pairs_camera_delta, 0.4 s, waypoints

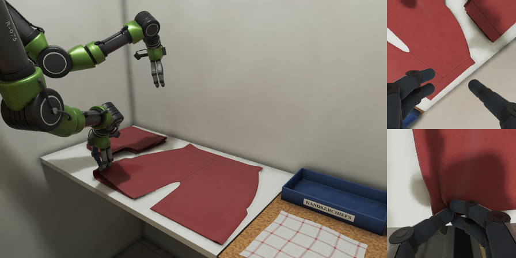R -351 143 1168, -4 92 39, 77 27 -57, 0, tips 0 -5 141, 12 7 144, -12 5 144. L -134 -194 1244, 14 93 33, 2 -34 94, 46, tips 0 32 146, 12 -31 147, -12 -31 147. Base. Camera 588, -1 -94 -34

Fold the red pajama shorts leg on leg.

R: position x=+12 y=-16 z=-12 rotation rx=+2.6 ry=-1.2 rz=+3.3 thumb thumb_x=+0 thumb_y=+22 thumb_z=-14 index index_x=+0 index_y=-18 index_z=-9 middle middle_x=+0 middle_y=-17 middle_z=-10 | L: position x=+0 y=+0 z=+0 grip=-1 thumb thumb_x=+0 thumb_y=+0 thumb_z=+1 index index_x=+0 index_y=+1 index_z=-1 middle middle_x=+0 middle_y=+1 middle_z=-1
